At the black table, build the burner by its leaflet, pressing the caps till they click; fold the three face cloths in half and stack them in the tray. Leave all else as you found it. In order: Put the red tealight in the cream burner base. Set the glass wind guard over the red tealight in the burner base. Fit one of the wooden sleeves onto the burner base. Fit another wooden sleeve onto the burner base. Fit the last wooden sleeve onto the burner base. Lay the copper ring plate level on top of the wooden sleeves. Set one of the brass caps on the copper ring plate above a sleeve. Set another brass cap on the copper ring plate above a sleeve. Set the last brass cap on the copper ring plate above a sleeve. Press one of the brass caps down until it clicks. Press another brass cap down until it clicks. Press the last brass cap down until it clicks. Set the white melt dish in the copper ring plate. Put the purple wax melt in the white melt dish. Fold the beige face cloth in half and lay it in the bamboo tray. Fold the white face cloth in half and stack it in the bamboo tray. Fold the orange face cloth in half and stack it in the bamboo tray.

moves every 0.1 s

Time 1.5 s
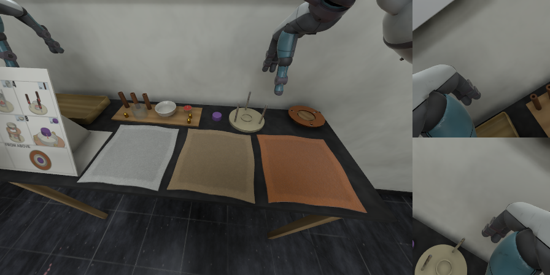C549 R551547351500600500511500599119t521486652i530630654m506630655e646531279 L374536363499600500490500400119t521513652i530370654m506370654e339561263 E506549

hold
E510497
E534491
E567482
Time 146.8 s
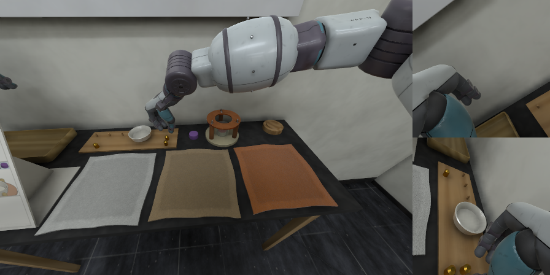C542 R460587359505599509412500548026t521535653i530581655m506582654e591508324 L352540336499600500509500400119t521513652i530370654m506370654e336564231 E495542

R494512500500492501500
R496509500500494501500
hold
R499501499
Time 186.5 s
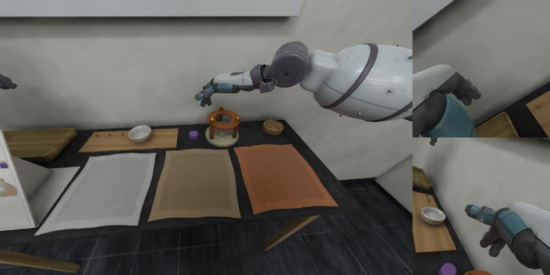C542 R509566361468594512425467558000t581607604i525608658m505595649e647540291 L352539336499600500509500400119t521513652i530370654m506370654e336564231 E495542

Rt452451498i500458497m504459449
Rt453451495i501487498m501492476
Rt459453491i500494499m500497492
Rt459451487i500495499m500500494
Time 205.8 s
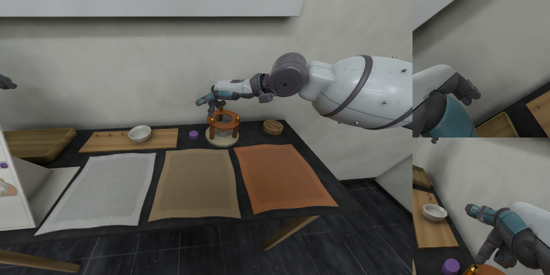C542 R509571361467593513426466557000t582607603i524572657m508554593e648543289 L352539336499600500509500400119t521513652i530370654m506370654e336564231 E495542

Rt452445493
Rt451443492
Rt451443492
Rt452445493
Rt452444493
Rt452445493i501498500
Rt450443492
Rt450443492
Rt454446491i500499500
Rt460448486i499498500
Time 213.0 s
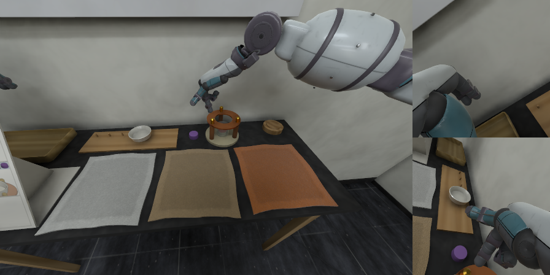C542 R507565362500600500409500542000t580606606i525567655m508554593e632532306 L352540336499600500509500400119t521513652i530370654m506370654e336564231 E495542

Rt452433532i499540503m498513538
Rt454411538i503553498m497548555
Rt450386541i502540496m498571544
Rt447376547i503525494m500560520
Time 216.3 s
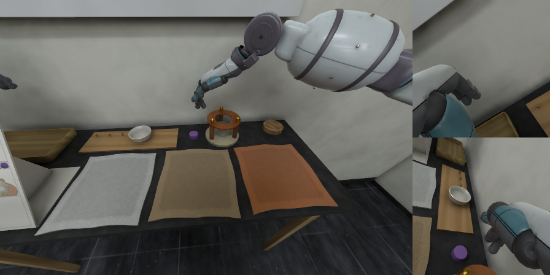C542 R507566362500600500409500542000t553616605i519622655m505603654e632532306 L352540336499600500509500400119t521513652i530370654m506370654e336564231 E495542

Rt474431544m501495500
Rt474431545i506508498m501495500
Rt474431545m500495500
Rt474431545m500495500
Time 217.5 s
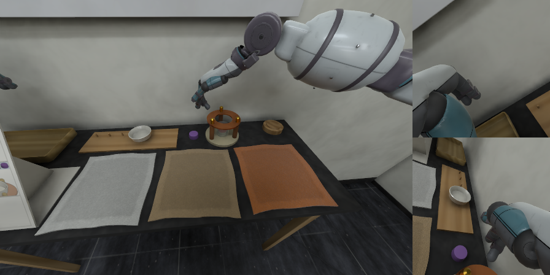C542 R507566362500600500409500542000t552615605i518622654m505586655e632532306 L352540336499600500509500400119t521513652i530370654m506370654e336564231 E495542

Rt475431545m500495500
Rt475431545m500494500
Rt475431545m501494500
Rt475431545m501494500
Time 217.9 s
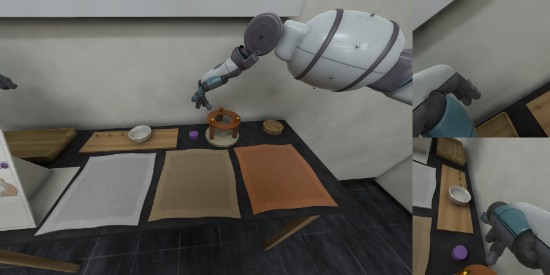C542 R507566362500600500409500542000t552615605i518622654m505579655e632532306 L352540336499600500509500400119t521513652i530370654m506370654e336564231 E495542

Rt475431545m501494500
Rt475431545m501494499
Rt475431545m501494499
Rt475431545m500495500
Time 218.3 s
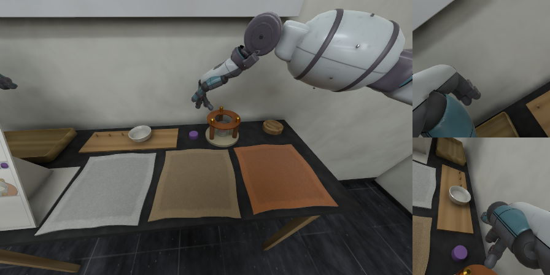C542 R507566362500600500409500542000t552615605i518622654m506572654e632532306 L352540336499600500509500400119t521513652i530370654m506370654e336564231 E495542

Rt475431545m500495500
Rt475431545m500495500
Rt475431545m500495500
Rt476432545i507506499m500500499
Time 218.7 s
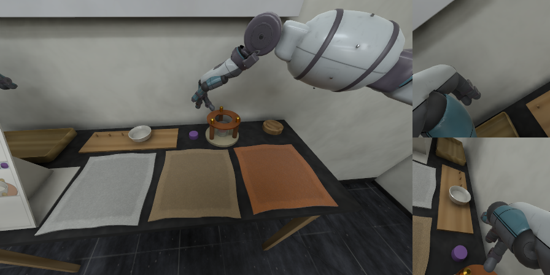C542 R507566362500600500409500542000t552615605i518622654m505566655e632532306 L352540336499600500509500400119t521513652i530370654m506370654e336564231 E495542

Rt475431545i507508498m500499500
Rt475431545i507506499m500499500
Rt475432545i507504499
Rt475432545
R500501500t475432545
Rt475432545
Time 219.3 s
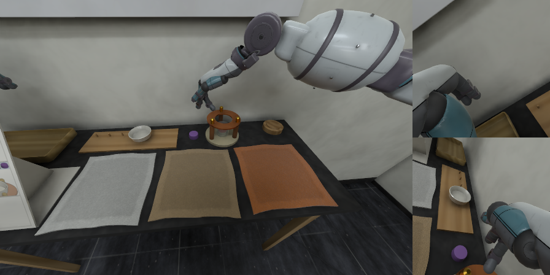C542 R507566362500600500409500542000t552615605i518621655m505565654e632532306 L352540336499600500509500400119t521513652i530370654m506370654e336564231 E495542

Rt475432545
Rt476432545i506508498m500499500
R500501500t476432545
Rt476432545
R500501500t476432545
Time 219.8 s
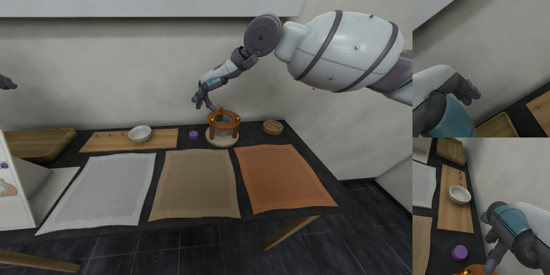C542 R507566362500600500409500542000t552615605i518621655m505564654e632532306 L352540336499600500509500400119t521513652i530370654m506370654e336564231 E495542

Rt476432545
R500501500t476432545
Rt476432545
Rt476432545
Rt476432545
R500501500t476432545
Rt476432545
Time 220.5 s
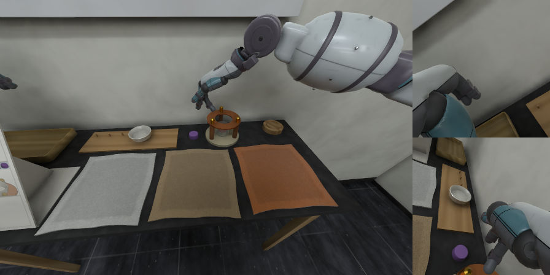C542 R507567362500600500409500542000t552615605i518621655m505564654e632532306 L352540336499600500509500400119t521513652i530370654m506370654e336564231 E495542

R500501500t476432545
Rt476432545
R500501500t476432545
Rt476432545
Rt476432545
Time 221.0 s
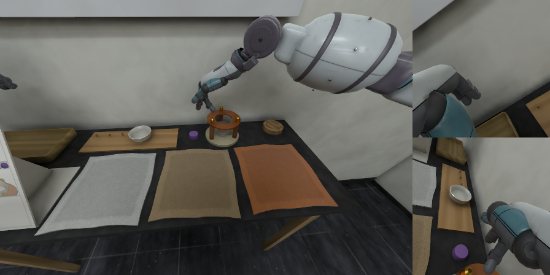C542 R507567362500600500409500542000t552615605i518621655m505564654e632533306 L352540336499600500509500400119t521513652i530370654m506370654e336564231 E495542

R500501500t476432545
Rt476432545
Rt476432545
Rt476432545
R500501500t476432545
Rt476432545
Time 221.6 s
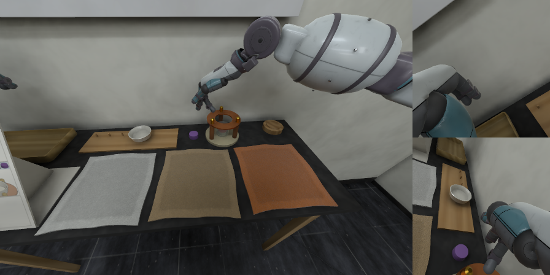C542 R507568362500600500409500542000t552615605i518621655m505564654e632533306 L352540336499600500509500400119t521513652i530370654m506370654e336564231 E495542

Rt476432545
Rt476432545
R500501500t476432545
Rt476432545
R500501500t476432545
Rt476432545
R500501500t476432545
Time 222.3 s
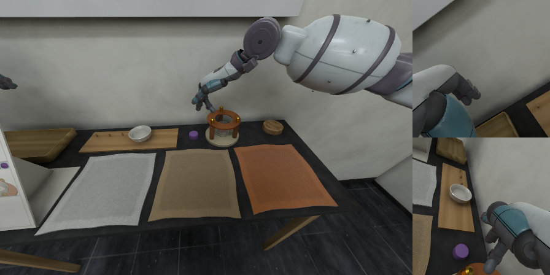C542 R507568362500600500409500542000t552615605i518621655m505564654e632533306 L352540336499600500509500400119t521513652i530370654m506370654e336564231 E495542

Rt476432545
Rt476432545
R500501500t476432545i506507499
Rt476432545
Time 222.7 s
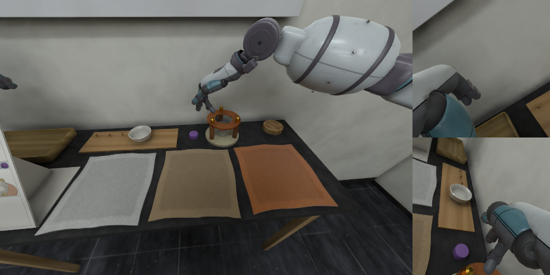C542 R507568362500600500409500542000t552615605i518622655m505564654e632533306 L352540336499600500509500400119t521513652i530370654m506370654e336564231 E495542

Rt476432545
Rt476432545
R500501500t476432546
Rt476432546
Rt477432546
Rt477432546
Rt476432546
Rt476432546
Rt476432546
Rt476432546
Rt476432546
Rt476432546
Rt476432546
Rt476432546
Rt476432546
Rt476432546
Rt476432546
Rt476432546
Rt476432546
Rt476432546
Rt476432546
Rt476432546
Rt476432546
Rt476432546
Rt476432546
Rt476432546
Rt476432546
Rt476432546
Rt476432546
Rt476432546
Rt476432546
Rt476432546
Rt476432546
Rt476432546
Rt476432546
Rt476432546
Rt476432546
Rt476432546
Rt476432546
Rt476432546
Rt476432546
Rt476432546
Rt476432546
Rt476432546
Rt476432546
Rt476432546
Rt476432546
Rt476432546
Rt476432546
Rt476432546
Rt476432546
Rt476432546
Rt476432546
R500499500t480431546i503505499m500506502
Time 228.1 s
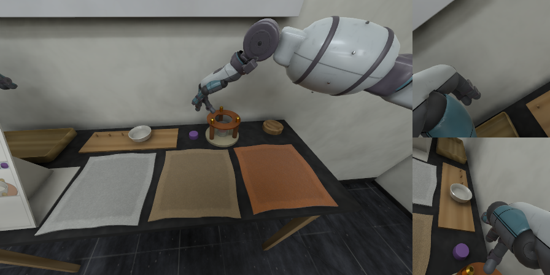C542 R507569362500600500409500542000t551615605i518624654m505564654e632534306 L352540336499600500509500400119t521513652i530370654m506370654e336564231 E495542

R500497500t476407549i503506498m500526505
R500495500t480381548i503508497m499551503
R500494500t481374548i503508498m499551500
R500494500t482372548m501533497e501493499
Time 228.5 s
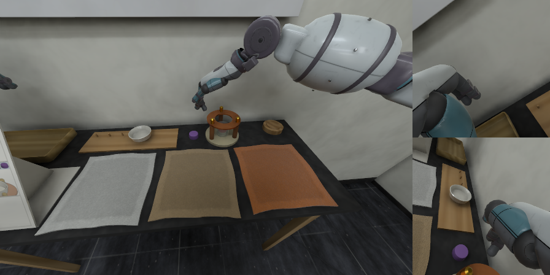C542 R507567362500600500409500542000t549615602i518627653m503609659e632533306 L352540336499600500509500400119t521513652i530370654m506370654e336564231 E495542

R500494500t483372549m502515498e501493499
R500495500t480369549m502511498e500497500
Rt482372550m502509498
Rt486374551
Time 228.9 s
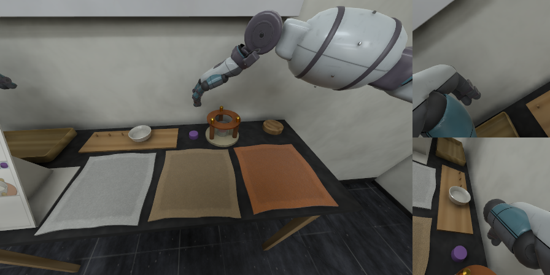C542 R507565362500600500409500542000t548614601i517631652m502627656e632531306 L352539336499600500509500400119t521513652i530370654m506370654e336564231 E495542

Rt481371550m502503499
Rt484374551
Rt481371550m501502499
Rt482372551
Rt483372551
Rt483373551m501502500
Rt483370550
Rt481372550m500501500
Rt483371550
Rt483371550
Rt481372550m500501500
Rt483371550
Rt483371550
Rt481372550
Rt483371550
Rt483371550
Rt481372550m501500500
Rt483371550
Rt483371550
Rt481372550
Rt483371550
Rt483371550
Rt481372550
Rt483371550
Rt483371550
Rt481372550
Rt483371550
Rt483371550m502500500
Rt481372550
Rt483371550
Rt483371550
Rt481372550
Rt483371550
Rt483371550
Rt481372550
Rt483371550
Rt483371550
Rt481372550
Rt483371550
Rt481369550
Rt486372551
Rt483371550
Rt483374551
Rt486373551
Rt484377552
Rt486372551
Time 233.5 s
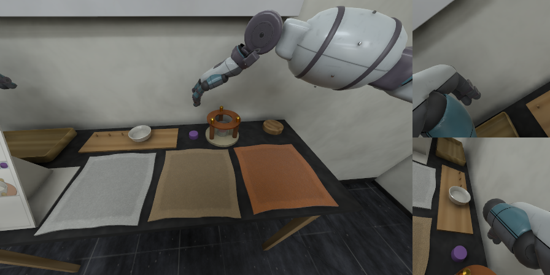C542 R507565362500600500409500542000t547614599i517631651m501630655e632531306 L352539336499600500509500400119t521513652i530370654m506370654e336564231 E495542

Rt482371551
Rt481369550m501500500
Rt481369550
Rt486374552
Rt484375552
Rt481371551
Rt486373551
Rt486372551
Rt481369550
Rt483372551
Rt486373551
Rt486373552
Rt483372551
Rt481372551m500501500
Rt483375552
Rt484377552
Rt482372551
Rt483373551
Rt483369550
Rt485370551m501500500
Rt482370550
Rt482371551
Rt485376552
Rt485372551
Rt486372551
Rt486372551
Rt486374552
Rt485375552
Rt481371551
Rt484371551
Rt485377553
Rt483369551
Rt483371551
Rt487374552
Rt483374552
Rt483372551m502500500
Rt486373552
Rt486372552
Rt482371551
Rt482372551
Rt484372551
Rt486374552
Rt483373551
Rt482372551
Rt483373552
Rt482372551
Rt483371551
Rt482372551m501500500
Rt483371551
Rt484375552
Rt482371551
Rt483371551
Rt487382554i504502500
Rt519398552i504512495m500507499
Rt540423544i508528485m500521496
Rt544462524i510535478m500538487
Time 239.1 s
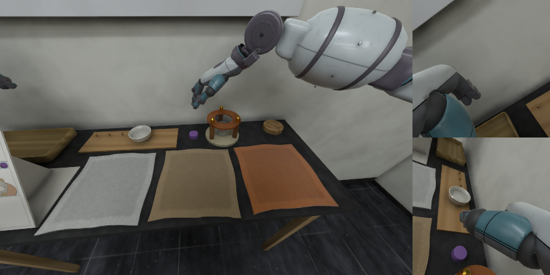C542 R507565362500600500409500542053t594567628i522643647m501640653e632531306 L352539336499600500509500400119t521513652i530370654m506370654e336564231 E495542

Rt498540474i509537470m503546476
Rt485572455i508522481m504530483
Rt478550468i506509491m504517486
Rt480523486i505502498m502508492
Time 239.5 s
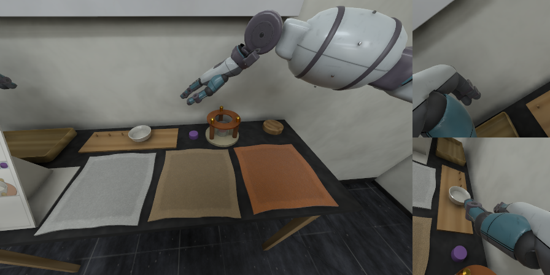C542 R507565362500600500409500542048t590611600i532676621m504684632e632531306 L352539336499600500509500400119t521513652i530370654m506370654e336564231 E495542

Rt490509495
Rt499504497i502501498
Rt498503498i501502497
Rt497501501i501502497
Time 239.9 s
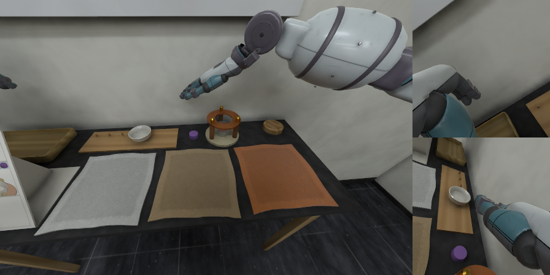C542 R507565362500600500409500542037t578626590i536677621m505690626e632531306 L352539336499600500509500400119t521513652i530370654m506370654e336564231 E495542

Rt495501501i501502498
Rt497501501
Rt498501501i502502497m501500500
hold
